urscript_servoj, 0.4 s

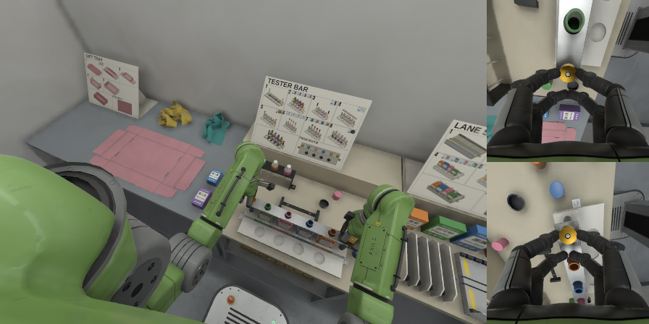R joints 2 -24 63 69 128 137 -44, 446 -207 140, 0 1 -100, -99 16 0, 21, tips 19 -18 147, 18 19 147, -18 9 144, -18 -8 144. L joints -5 -28 70 63 49 -132 58, 444 162 142, 0 0 -100, -100 -8 0, 20, tips 19 17 146, 18 -18 146, -18 -5 141, -18 6 142. Torso joints 812. Base. Camera 101 30 851, 55 24 -80, 40 -92 0
servoj([0.0299, -0.4276, 1.0940, 1.2078, 2.2414, 2.3934, -0.7712]) # right
rq_move(212) # right
set_thumb([0.019, -0.018, 0.147]) # right
set_index([0.018, 0.019, 0.147]) # right
set_middle([-0.018, 0.009, 0.144]) # right
set_ring([-0.018, -0.008, 0.144]) # right
servoj([-0.0958, -0.4961, 1.2237, 1.1065, 0.8489, -2.3083, 1.0202]) # left
rq_move(215) # left
set_thumb([0.019, 0.017, 0.146]) # left
set_index([0.018, -0.018, 0.146]) # left
set_middle([-0.018, -0.005, 0.141]) # left
set_ring([-0.018, 0.006, 0.142]) # left
set_torso([0.812])
set_base([0.000, 0.000, 0.0000])

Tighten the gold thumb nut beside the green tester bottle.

servoj([0.0493, -0.3032, 0.9248, 1.2946, 2.1827, 2.4706, 0.0055]) # right
rq_move(242) # right
set_thumb([0.018, -0.010, 0.144]) # right
set_index([0.018, 0.009, 0.144]) # right
set_middle([-0.018, 0.008, 0.143]) # right
set_ring([-0.018, -0.007, 0.143]) # right
servoj([-0.1086, -0.3727, 1.0840, 1.1617, 0.8938, -2.3725, 0.1557]) # left
rq_move(246) # left
set_thumb([0.019, 0.002, 0.140]) # left
set_index([0.018, 0.004, 0.137]) # left
set_middle([-0.018, 0.003, 0.138]) # left
set_ring([-0.018, -0.002, 0.138]) # left
set_base([0.000, 0.000, 0.0001])
